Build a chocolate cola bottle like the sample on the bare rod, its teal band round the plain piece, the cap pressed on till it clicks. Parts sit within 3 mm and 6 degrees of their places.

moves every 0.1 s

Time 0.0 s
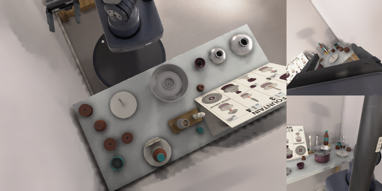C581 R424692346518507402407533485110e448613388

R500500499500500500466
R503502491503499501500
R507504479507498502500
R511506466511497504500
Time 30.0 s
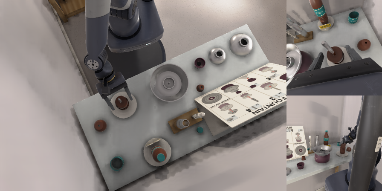C581 R478724277535572440413500450075e470610357

R500455485
R500459473
R500467462
R500481453500499499500
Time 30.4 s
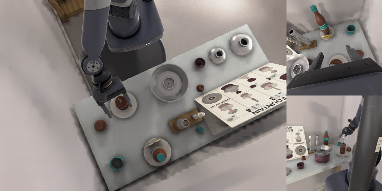C581 R478705266535572440414500450076e472609363

R500492449499499499500
R500506449498500499500
R499518453498500499500
R495527457498500499500
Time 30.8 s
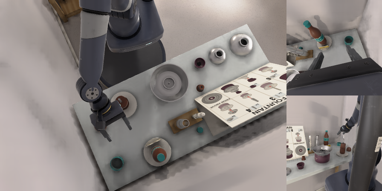C581 R478707243536571439414500449076e469614344

R492532460498500499500
R490535464
R488538466
R486539467
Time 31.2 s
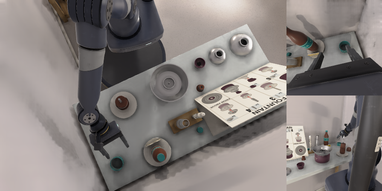C581 R474722226537570439414500448076e465625324

R485538470
R488529478
R491521486
R495510494
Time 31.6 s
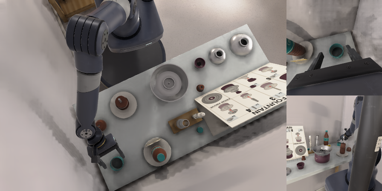C581 R470734216537570439414501448076e461636312

hold
hold
hold
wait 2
R500498501
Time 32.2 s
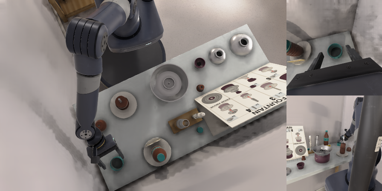C581 R469736215537570438414500449076e460637311

hold
hold
hold
R503509498
R506519495
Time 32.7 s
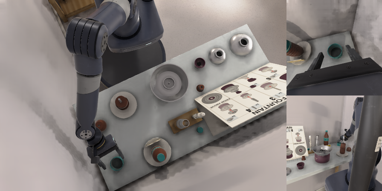C581 R469737215537570438414500449076e460638310

R507523493
R506521492
R505518493
R504513496
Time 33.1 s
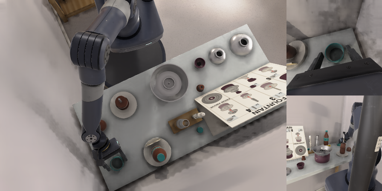C581 R472747211537570438414500449076e461645304

R502506499
hold
hold
R500498501500500500460
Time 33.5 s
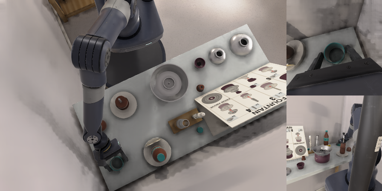C581 R473748211537570438414500449076e461646303

R500499501500500500460
R500499500500500500460
R500499501500500500460
R500499501499500500460
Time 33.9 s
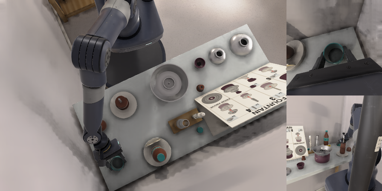C581 R473748211537570438414500449057e461646303

R500499501499500500490
R499497501500500500490
R499485504500500500490
R500472508
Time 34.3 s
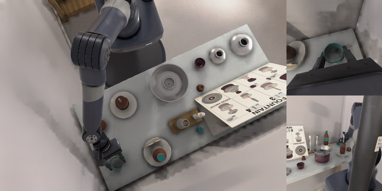C581 R472744211537569438414500449057e461644305

R500459513
R500452517
R500448520
R500449523
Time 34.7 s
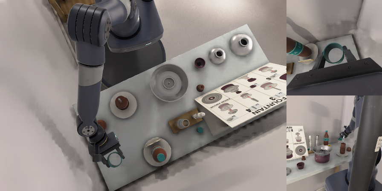C581 R472723219537569438414500449057e463631317

R501453527
R502455532
R502461537
R503466541
